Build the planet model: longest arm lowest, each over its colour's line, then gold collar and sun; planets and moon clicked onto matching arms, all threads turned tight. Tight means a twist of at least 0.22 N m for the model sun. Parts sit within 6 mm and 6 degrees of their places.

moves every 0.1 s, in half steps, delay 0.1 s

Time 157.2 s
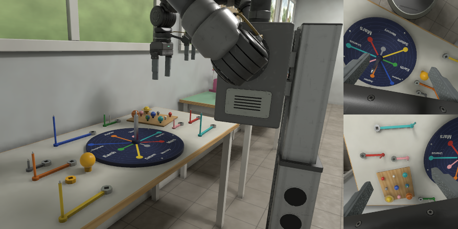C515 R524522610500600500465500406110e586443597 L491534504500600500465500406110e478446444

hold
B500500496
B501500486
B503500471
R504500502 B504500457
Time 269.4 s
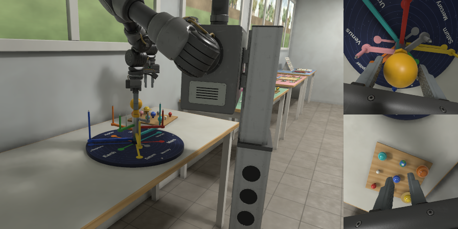C515 R469564627500600500402500479026e524478646 L462573540500600500521500402065e451464491

L500500500500384500500
L498500501501386502500
L500500500501386502500e487518495
L500500500500386500500
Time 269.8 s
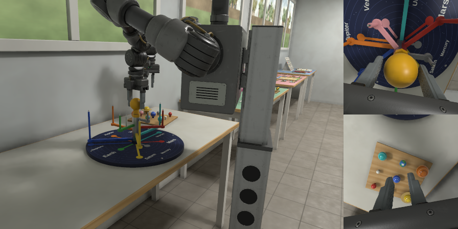C515 R469564627500600500402500479026e524478646 L462573540500600500584500446065e447469489

L502500499500384500500
L500500500500384500500
L499500498500386500500
L500500500500386500500
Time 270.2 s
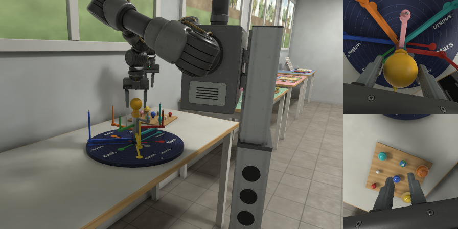C515 R469564627500600500402500479026e524478646 L462572540500600500598500521065e444474488

L502500499500386500500e490518497
L502500499500386500500
L500500500500384500500
L500500500500384500500
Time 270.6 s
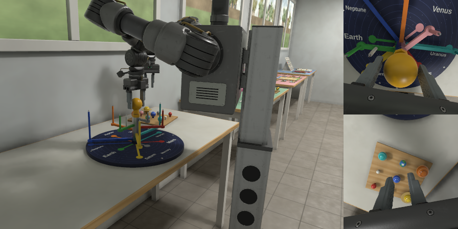C515 R469564627500600500402500479026e524478646 L462572540500600500554500584065e442478487

L500500500500386500500e493518500
L499500498500386500500e501498502
L500500500500386500500
L502500499500384500500e503496500
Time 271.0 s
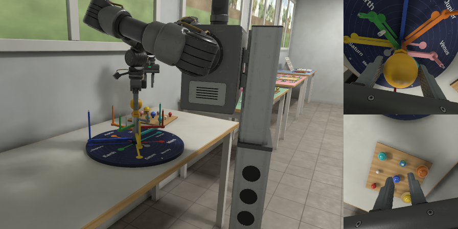C515 R469564627500600500402500479026e524478646 L462573540500600500479500598065e440481487

L502500499500386500500e503494500
L499498498500384500500
L500498500500386500500e498504501
L500500500500384500500e501498502
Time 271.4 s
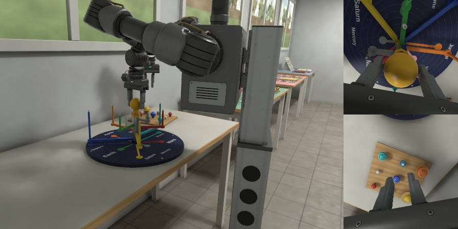C515 R469564627500600500402500479026e524478646 L462572540500600500416500554065e440481487

L500500500500386500500
L502500499500384500500e496510498
L502500499502384499500e500496497
L499500498500408500500
